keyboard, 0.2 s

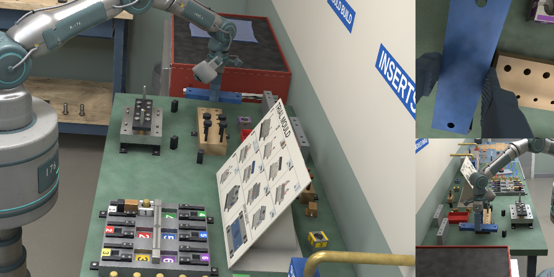R 117 896 1926, 1 100 0, -6 0 -100, 56. Base. Camera 967, 5 48 88, 99 -11 0

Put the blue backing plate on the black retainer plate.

> a17 r25 s15 e7 x10
